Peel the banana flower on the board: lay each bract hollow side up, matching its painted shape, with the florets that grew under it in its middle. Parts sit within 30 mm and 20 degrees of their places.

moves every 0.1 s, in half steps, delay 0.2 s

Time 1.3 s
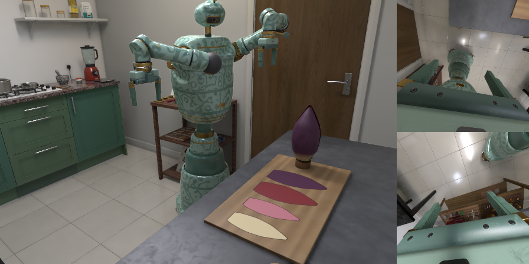C520 R443565528500600500571500571110e512529546 L585540601500600500431500428110e616491666

hold
B501498502
B503492506
R500500500 B506485512
L498500496 B509477518
R498502496 B513469524
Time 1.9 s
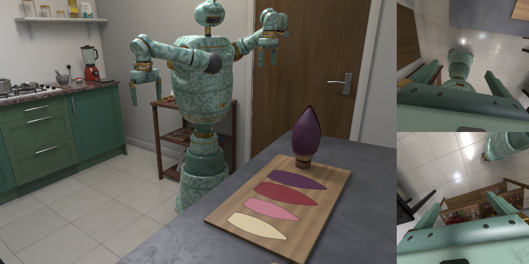C520 R445564524500600500569500572110e513529543 L585540600500600499432500427110e615491665

B516462529
B519457534
B521452538
B523447542
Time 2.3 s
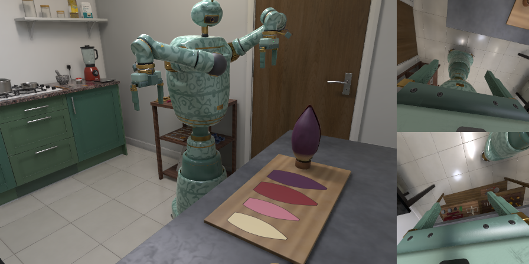C520 R451565503500600500563500578110e517530528 L584540591500600500439500421110e608491658

B525442545
B527439548
B528438549
B528437550
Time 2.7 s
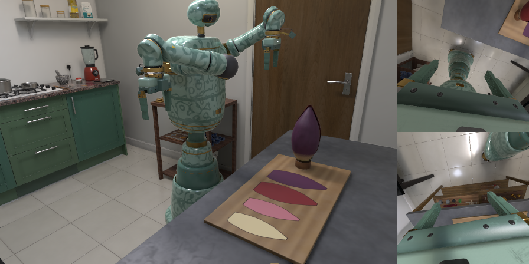C520 R465565472500600500552500586110e527530505 L585540576501600500450500413110e599491647

B528436550
B528437550
B527439549
B526440547
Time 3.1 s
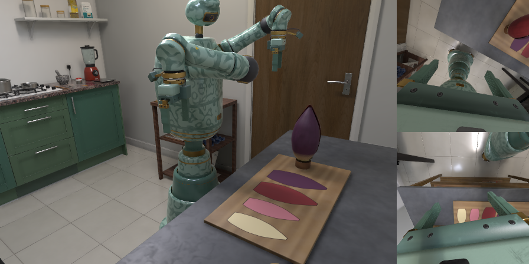C520 R485565439500600500538500593110e541530482 L588540561501600500464500407110e591491633

B525444544
B523448541
B520453537
B518458532
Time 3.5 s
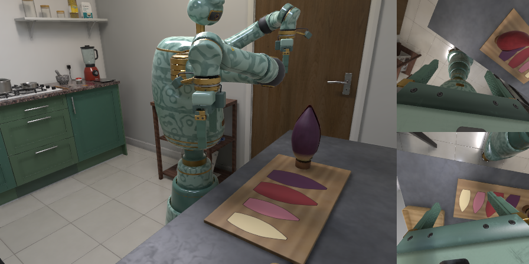C520 R508565413500600500525500597110e557530463 L593540547501600500477500403110e586491620

L497498503 B515465527
B512472522
B508479517
B505487511
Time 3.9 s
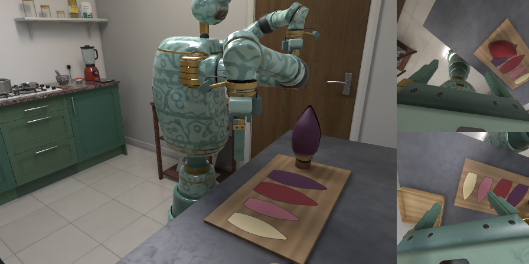C520 R523565398499600500517500599110e569530452 L597540539500600500485500401110e584491611

B502494504
hold
hold
hold
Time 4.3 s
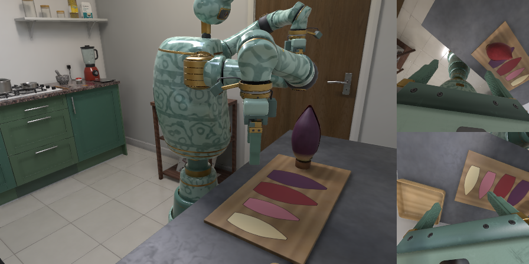C520 R527565395500600500515500599110e571530450 L597540538500600500487500401110e584491608

hold
hold
R498500501 L498500501
Re497502503 L498502501e503496501
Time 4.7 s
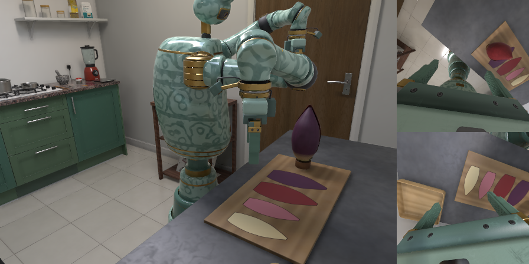C520 R527565395500600500515500599110e571530450 L597540538500600500487500401110e584491609

R500502500e495502504 Le503490501
R500502500e494500507 Le503488501
R498500501e492500508 Le503488501
Re492498508 L501498502e503486501
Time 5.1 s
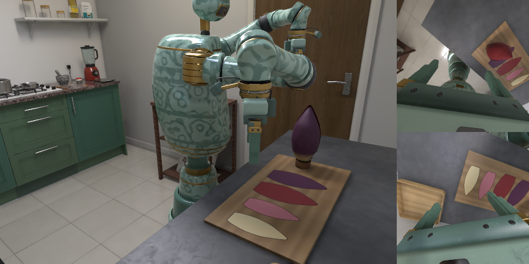C520 R527565395500600500515500599110e570530451 L597540538500600500487500401110e584490609

Re493500505 Le503490501
R498498501e495500504 L498498501e501494502
hold
hold
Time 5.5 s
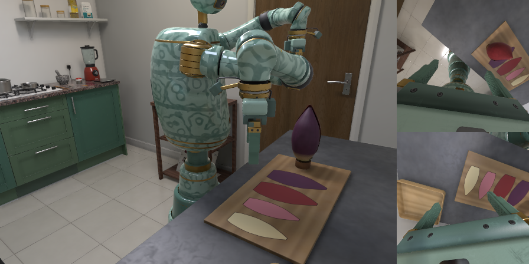C520 R527565395500600500515500599110e569529452 L597540538500600500487500401110e584487609

hold
hold
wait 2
Re503472503
Re508440508
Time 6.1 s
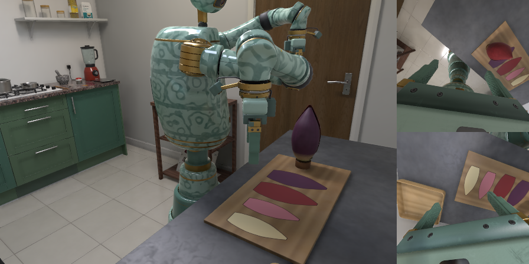C520 R527565395500600500515500599110e569529452 L597540538501600500487500401110e584487609

Re510424513
Re506418513
Re499410512
R498496501e490408507
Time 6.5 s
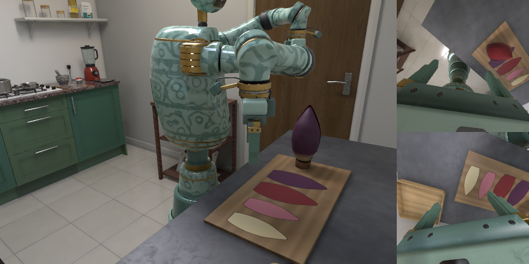C520 R527565395500600500515500599110e570514454 L597540538500600500487500401110e584487609

Re483408505
Re475408502
Re467410499
R497496499501500502470e461414496 L500498500500500500460
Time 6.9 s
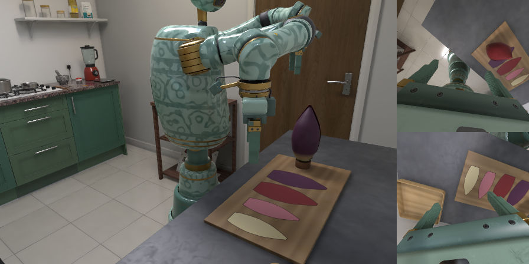C520 R527565395500600500515500599110e566494455 L597540538500600500487500401110e584487609

R502496505499504503500e474444505 L495508502499504498460
R509494516498508501500 L492520506499508494460
R523490531500518500500 L488540512497514488470
R534484546501528502500 L479560518495522485500
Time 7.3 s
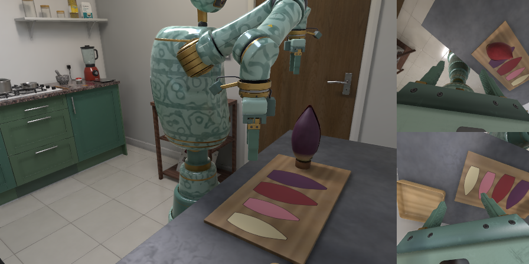C520 R527565396500600500517500599080e561481456 L596541538502600500485500401059e585488610

R540482556501534502500 L475572522495528483500
R542482560501538502500 L473576523494532481500
R542482560503538501500 L471578519491532480500
R544482559503538501500e511512578 L473576512489530481500e506574534
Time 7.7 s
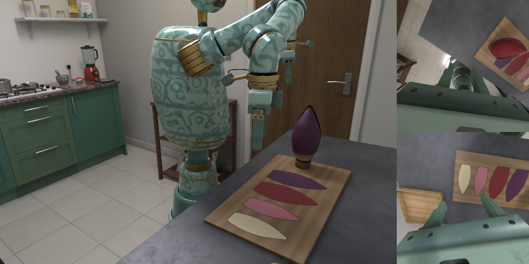C520 R535561406499600500538501593080e567485472 L592555542513599496468500405040e587498617

R545486561503538501500 L478574495489530481500e508578518
R545488561503538501500 L482570475487532482500e507578501
R545494561503538501500e496508574 L488568457487532482500e506580489
R542498560503538501500e458432558 L490566448486530484500
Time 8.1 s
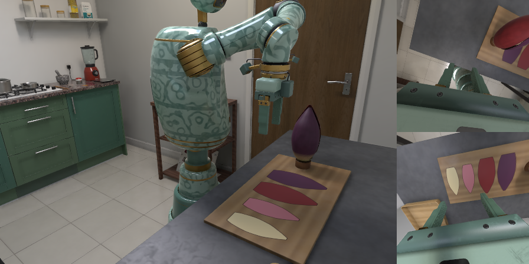C520 R545558420498600501563501578080e569489489 L587572542525595484446500416040e588515621

R542500560503538501500e423374534 L490564443485530485500
R544496559500536500500e417384524 L489564441484532483500
R546494560500538500500e429418518 L492566442482532484500
R547498562502538499500e443442514 L495566443481530487500
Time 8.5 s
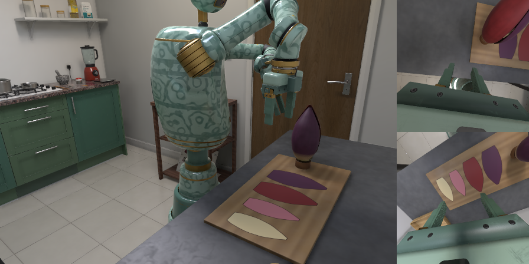C520 R555558433497600503582500557080e556471499 L585587531531590468428500431040e588533617

R547500562502538499500e452458510 L495564443482530488500
R544500559502540499500e462468508 L492560447482528488500
R538500551502534499500e474478505 L494548457485522491500
R522500530503520501500e487490501 L496534471489516494500
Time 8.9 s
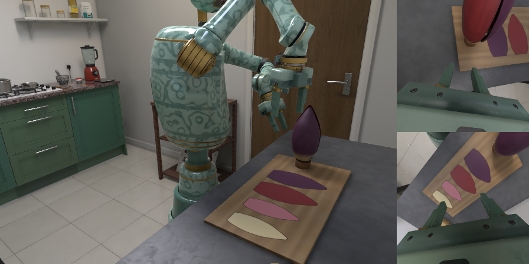C520 R565557447498600504595500532080e545461502 L583601519529581450414500449040e584548615

L500518485494508496500
hold
hold
L501500502500500500500
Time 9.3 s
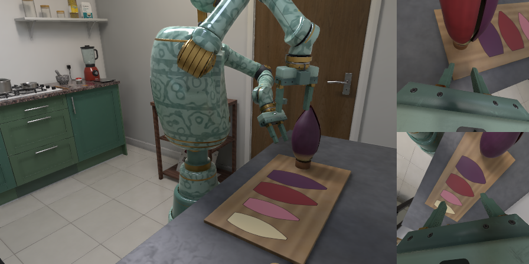C520 R569557452498600505598501520080e543460503 L583608513527577442409500458040e582552615

hold
hold
R495496493501496497500
R489490485501492497500e501498493 L499498498
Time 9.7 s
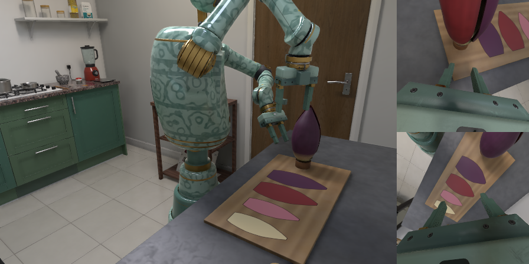C520 R569557452499600505598500520080e543460502 L583608513527577442409500458040e582552615

R479478468503486497500e496490482 L499498498
R469466455504480498500e491484469
R455456443505474498500e488482464
R442446438507470497500e480476459
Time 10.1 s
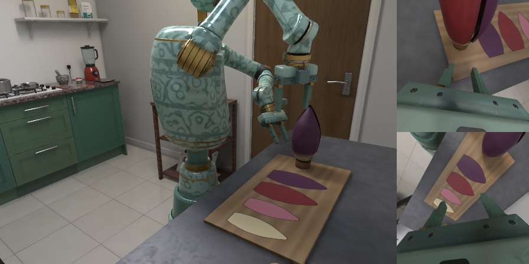C520 R566554447500600507596498527080e542457498 L583608513527577442409500458040e582552615

R433442442507472497500e471472458
R427440449506472499500e463470462
R422440458506474499500e462472469
R416440463507476501500e465478476
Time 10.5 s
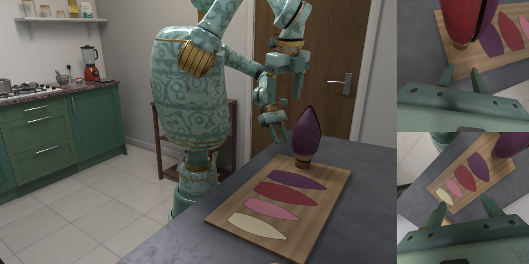C520 R553542434501599512588494547080e536451489 L583608513527577442409500458040e582552615

R413440471507476501500e476486485
R411438476507478501500e485492491
R410438485506478504500e489494494
R410438494506478504500e488496499
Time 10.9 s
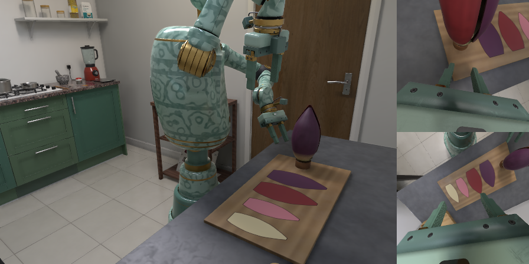C520 R535529426499599517578490562080e530447484 L583608513527577442409500458040e582552615

R410434505509480505500e490496502
R412432515509482505500e493498505
R418430523510484507500e497500512
R424426531508484508500e500502515
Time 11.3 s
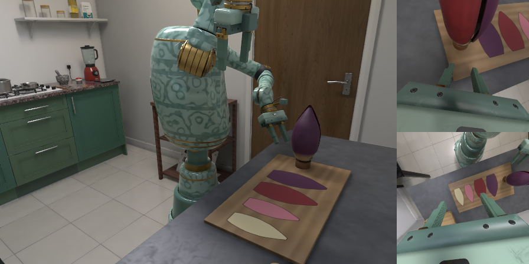C520 R515515425494597522567488573080e527446485 L583608513527577442409500458040e582552615

R431422542509484509500e504502520
R439418549511484510500e507504521
R449416553514486511500e511508519
R460412557514486511500e515510520
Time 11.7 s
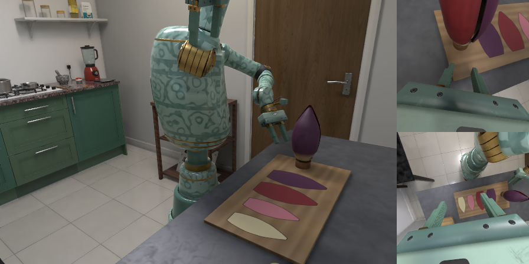C520 R499499433486595526559486580080e527446489 L583608513527577442409500458040e582552615

R472410560515488513500e523512516
R485410564516492517500e532516512
R497426558514498516500e537520503
R507446545512502512500e548526490
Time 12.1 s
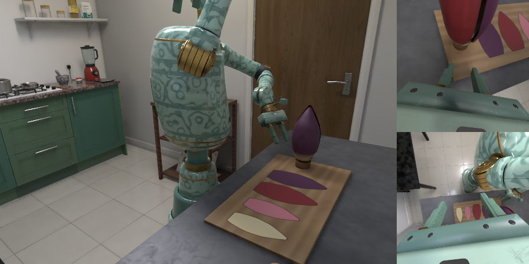C520 R491480445475591534552483584080e531449493 L583608513527577442409500458040e582552615

R506460534510504509500e583546446
R507466530508504508500e609572390
R515464535507506510500e605598346
R527462547508510514500e571604329
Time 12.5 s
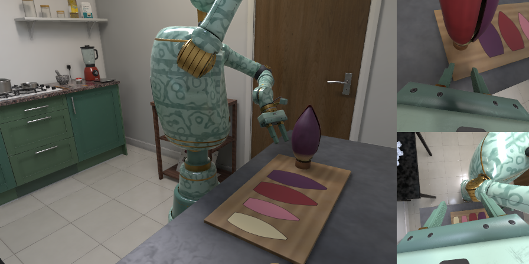C520 R491468455469586541555481582080e547459482 L583608513527577442409500458040e582552615

R535464554509514516500e531586357
R546472560507520516500e509566397
R560482565505528517500e501560419
R575500561504532518500e496562421
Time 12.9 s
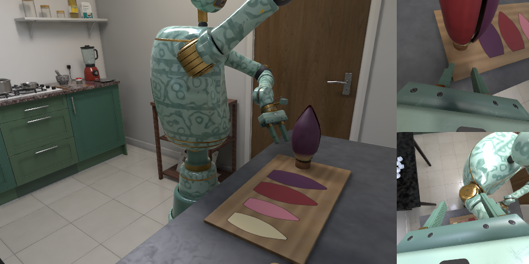C520 R497461465465581547563483576080e556476453 L583608513527577442409500458040e582552615

R584518550501534517500e487562422
R587530544498536514500e478558425
R586538541497536512500e468550429
R587542538495536513500e462542434
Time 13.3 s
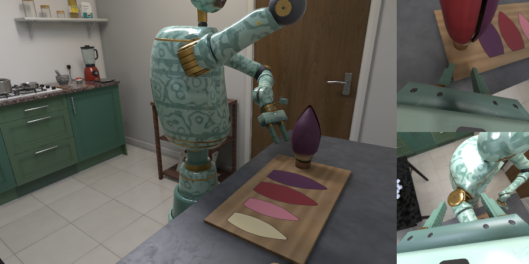C520 R514462478467576556581492559080e554489437 L583608513527577442409500458040e582552615

R587546534492536512500e463534446
R588552531491536510500e478532466
R587558529490536511500
R586562527489536509500
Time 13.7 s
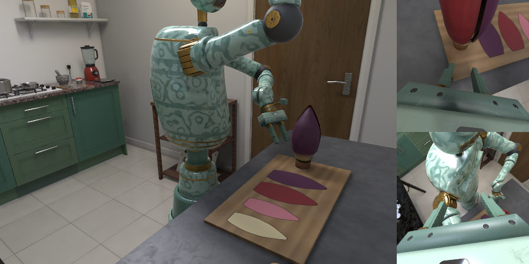C520 R533472486475577559593503536080e548497426 L583608513527577442409500458040e582552615

R586564525486536508500
R584568522486536508500
R583572520485534506500
R580576517483532505500
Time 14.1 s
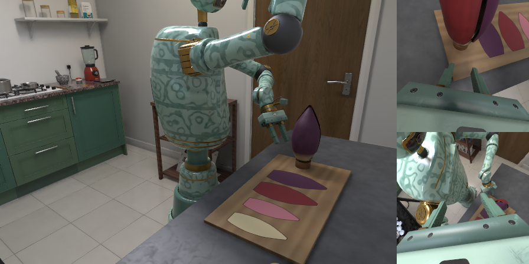C520 R552486491484581557599513510080e549504424 L583608513527577442409500458040e582552615

R579580515481534506500
R576582514481532506500
R573584511482530504500e516528511
R569584509478530501500e516526512
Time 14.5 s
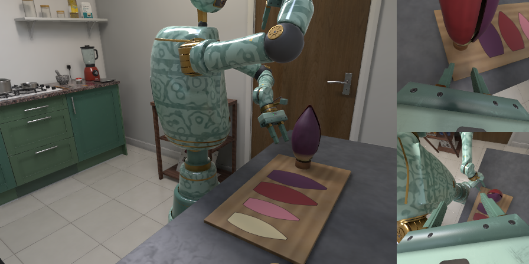C520 R569503495491587549597519483080e551508425 L583608513527577442409500458040e582552615

R566588506478528501500e518524516
R563590505478526501500
R560594502478526499500
R555596500475524498500
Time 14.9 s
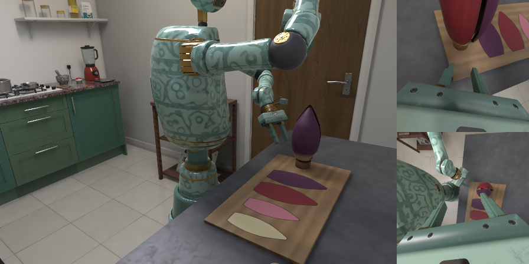C520 R584523496498594535591517461080e555514428 L583608513527577442409500458040e582552615

R549598496477522497500
R539592494479518496500
R529582491481514496500
R519564494485512496500e507528510
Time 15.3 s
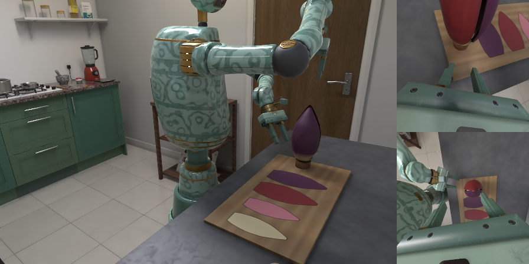C520 R596544495503598518583508445080e558519432 L583608513527577442409500458040e582552615

R511544495489508496500
R504522498
R500506500
hold
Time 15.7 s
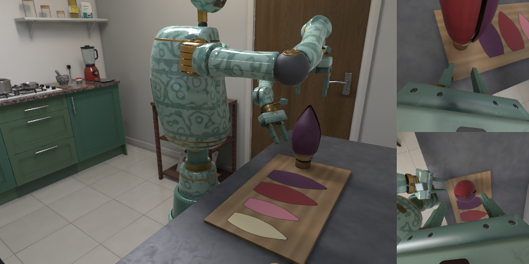C520 R600557493506600507579500438080e558523433 L583608513527577442409500458040e582552615

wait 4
R498498501
hold
hold
R500502500498500501500 L500502500
R501514502495502504500 L499510498
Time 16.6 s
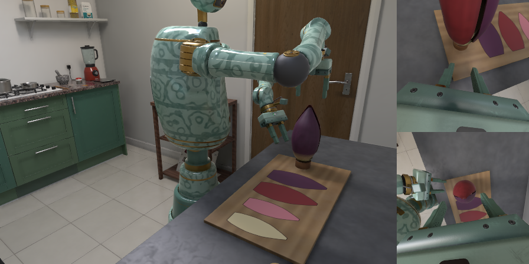C520 R600557494506600507579500438080e558523433 L583608513527577442409500458040e582552615

R502528504491502509500 L500522496
R503546503485502511500 L501536493
R505558502482502513500 L500546491
R503556503485502511500 L500546491
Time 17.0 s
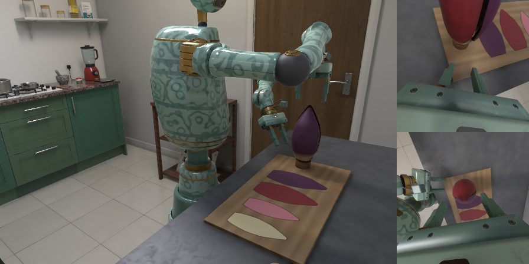C520 R600563494500600500578500437080e561524436 L583613512527577442409500458040e581555613

R502548504492502506500 L499540494e493516490
R498534501497502503500 L500530496e495510493
R498522501 L499520498
R500510500 L497514499
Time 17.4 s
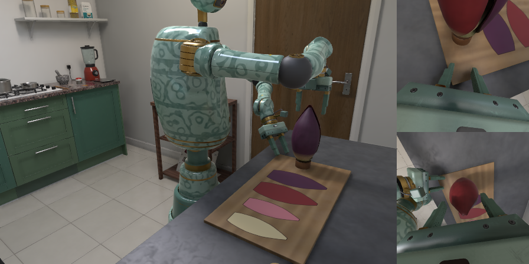C520 R601574494494600493577500436080e563527440 L583622511527577442409500458040e579559611

L498510501
hold
R500500500500500500460
R500500500500500500460 L500508500501502502500
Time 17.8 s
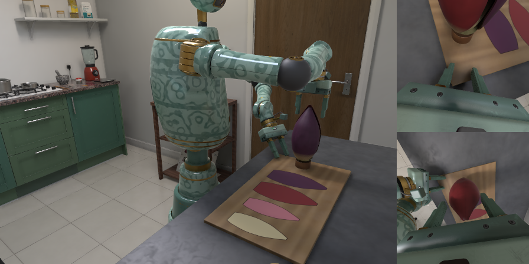C520 R601575494494600493577500436080e563528440 L583623510528576441409501458040e578560611

R500500500500500500460
L500508500501500502500
hold
hold
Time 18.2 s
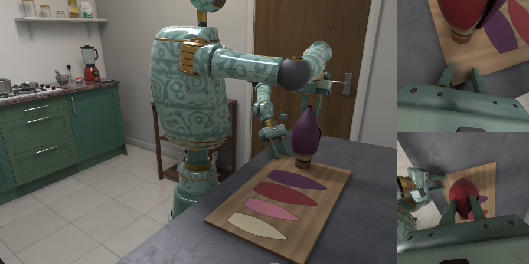C520 R601575494494600493577500436033e563528440 L583623511527576441409501459040e578560611

hold
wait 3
R508500499505500498496
R514502496511498495500
R520502496512498497500
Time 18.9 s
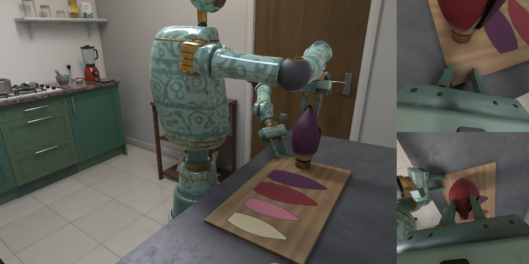C520 R601575494494600493577500436034e563528440 L583623511527576441409501459040e578560611

R524500494509500500500
R525502493504500505500
R522502495501498508500
R516500497496498506500
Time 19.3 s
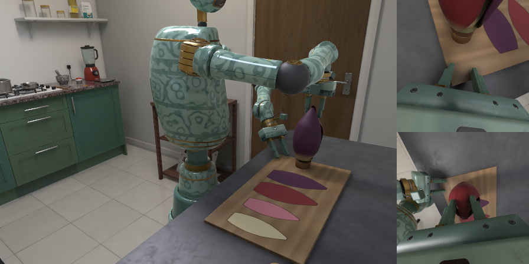C520 R605576494493600502577507437034e562530440 L583623511527576441409501459040e578560611

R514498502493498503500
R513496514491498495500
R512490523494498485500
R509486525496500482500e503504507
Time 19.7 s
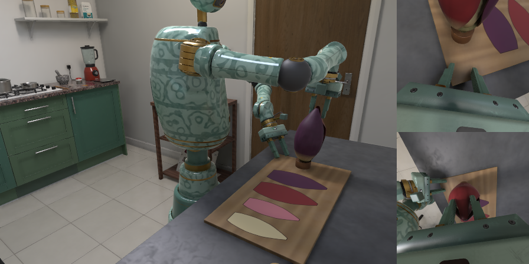C520 R607576494487599500577510437034e565528444 L583623511527576441409501459040e578560611

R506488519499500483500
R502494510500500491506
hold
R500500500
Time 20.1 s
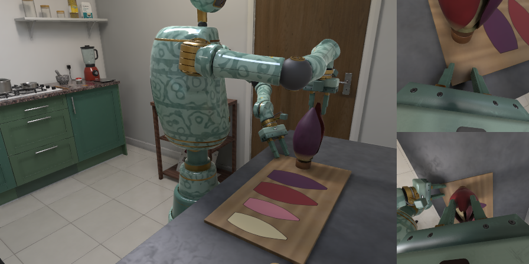C520 R609574499498600498578500437035e565529445 L584623511527576441409501459040e578560611

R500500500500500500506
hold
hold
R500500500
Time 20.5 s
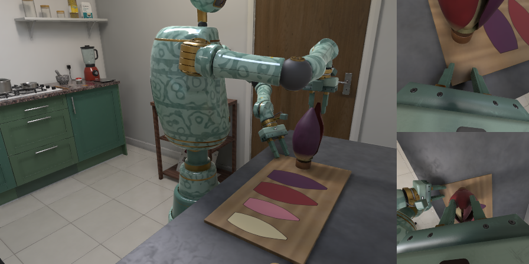C520 R609574499499600498578499437034e565529445 L584623511527576441409501459040e578560611

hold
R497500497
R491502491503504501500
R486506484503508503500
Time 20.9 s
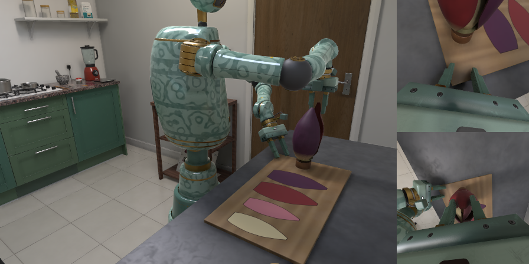C520 R609574499499600497578499437034e565529445 L584623511527576441409501459040e578560611

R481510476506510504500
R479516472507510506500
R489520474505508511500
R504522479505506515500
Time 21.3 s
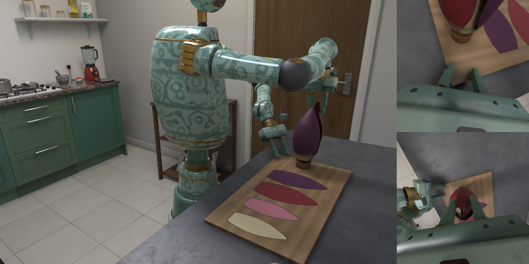C520 R607573495500600501574501433034e562530439 L584623511527576441409501459040e578560611

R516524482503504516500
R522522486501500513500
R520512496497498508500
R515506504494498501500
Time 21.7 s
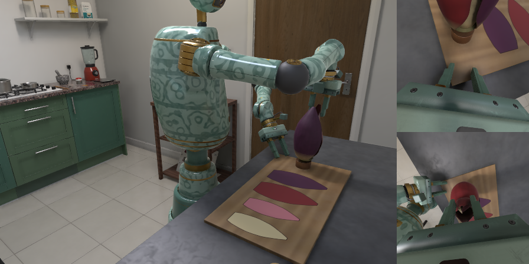C520 R607575492489599504571511430034e563530441 L584623511527576441409501459040e578560611

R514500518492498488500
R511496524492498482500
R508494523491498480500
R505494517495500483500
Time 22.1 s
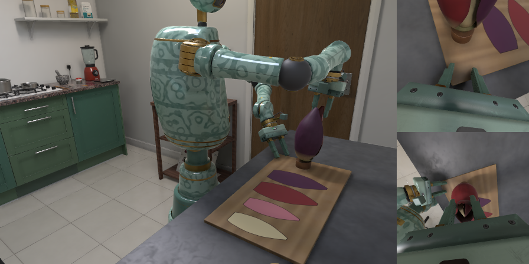C520 R609575495489599501571509430034e565529444 L584623511527576441409501459040e578560611

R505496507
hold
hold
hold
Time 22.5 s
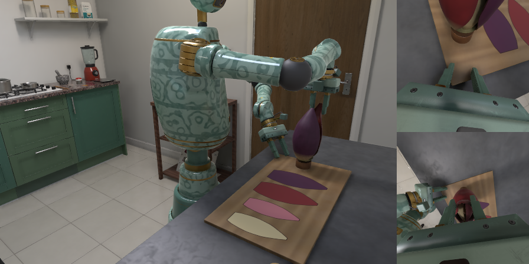C520 R610574498497600500571502430034e565529445 L584623511527576441409501459040e578560611

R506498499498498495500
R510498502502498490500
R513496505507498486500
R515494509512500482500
